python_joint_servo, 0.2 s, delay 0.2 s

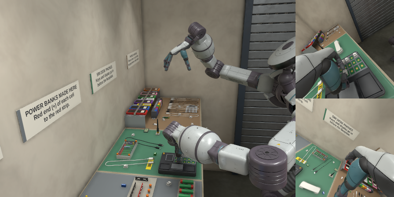R joints 125 37 -51 101 68 -112 51, 722 -151 485, 0 0 -100, 100 0 0, 119, tips 21 -14 152, 30 130 154, 6 130 154. L joints 107 57 -84 101 111 -62 -52, 685 193 45, -1 0 -100, -3 100 0, 5, tips 24 -40 133, 27 -75 135, 9 -55 79. Torso joints 413. Base. Camera 599 1330 773, 20 -93 -31, -98 -20 -4
right.servo_j([2.174, 0.642, -0.885, 1.770, 1.185, -1.958, 0.897])
right.gripper.move(0.119)
right.move_thumb(0.021, -0.014, 0.152)
right.move_index(0.030, 0.130, 0.154)
right.move_middle(0.006, 0.130, 0.154)
left.servo_j([1.863, 0.989, -1.468, 1.763, 1.942, -1.078, -0.910])
left.gripper.move(0.005)
left.move_thumb(0.024, -0.040, 0.133)
left.move_index(0.027, -0.075, 0.135)
left.move_middle(0.009, -0.055, 0.079)
torso.move(0.413)
base.move(0.000, 0.000, 0.000)

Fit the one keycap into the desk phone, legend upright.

right.move_middle(0.006, 0.130, 0.155)
left.servo_j([1.849, 0.986, -1.468, 1.757, 1.936, -1.070, -0.918])
left.gripper.move(0.000)
left.move_thumb(0.025, -0.045, 0.131)
left.move_index(0.027, -0.072, 0.133)
left.move_middle(0.009, -0.056, 0.079)
